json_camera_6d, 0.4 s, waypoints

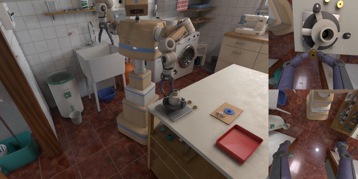R -225 -379 1178, 5 83 55, 80 30 -52, 126, tips 0 -74 146, 0 74 147. L 204 22 956, 5 84 55, 65 39 -66, 21, tips 0 18 146, 0 -19 146. Base. Camera 702, -5 -84 -55
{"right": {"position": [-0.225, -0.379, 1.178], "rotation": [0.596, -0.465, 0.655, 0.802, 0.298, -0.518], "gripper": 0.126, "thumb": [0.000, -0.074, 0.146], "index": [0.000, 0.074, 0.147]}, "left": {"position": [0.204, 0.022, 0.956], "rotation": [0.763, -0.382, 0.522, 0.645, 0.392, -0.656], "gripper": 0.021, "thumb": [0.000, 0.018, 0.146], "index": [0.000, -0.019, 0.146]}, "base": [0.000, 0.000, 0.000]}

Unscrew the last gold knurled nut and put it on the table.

{"right": {"position": [-0.225, -0.379, 1.178], "rotation": [0.596, -0.464, 0.655, 0.802, 0.297, -0.519], "gripper": 0.126, "thumb": [0.000, -0.074, 0.146], "index": [0.000, 0.074, 0.147]}, "left": {"position": [0.203, 0.022, 0.955], "rotation": [-0.050, -0.545, 0.837, 0.998, -0.068, 0.016], "gripper": 0.006, "thumb": [0.000, 0.005, 0.141], "index": [0.000, -0.001, 0.139]}, "base": [0.000, 0.000, 0.000]}
